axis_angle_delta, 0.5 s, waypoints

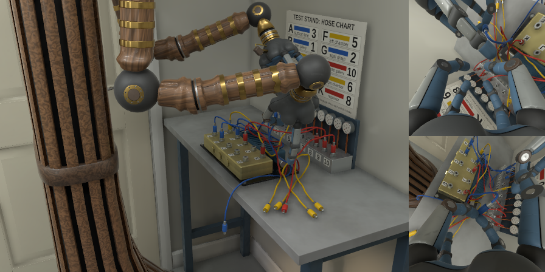R 462 -210 1040, 19 68 -71, 96 -27 0, 0, tips 0 -9 163, 117 0 177, 0 10 163, -117 0 176. L 557 -125 1101, 14 -61 -78, -95 15 -28, 53, tips 0 36 179, 36 0 179, 0 -36 179, -36 0 179. Camera -202 -1204 1485, 35 86 -38, 92 -39 -3

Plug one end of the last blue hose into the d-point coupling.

right position: 0.0 0.2 0.2; rotation: 0.90 -0.44 0.02 0.5; gripper: 0.1; thumb: 0.0 1.8 -1.7; index: 0.0 0.0 0.0; middle: 0.0 -2.7 -2.6; ring: 0.0 0.0 0.0
left position: -2.9 1.1 2.6; rotation: -0.40 -0.27 -0.87 21.3; gripper: 5.2; thumb: 0.0 0.0 0.0; index: 0.0 0.0 0.0; middle: 0.1 0.0 0.0; ring: 0.0 0.0 0.0
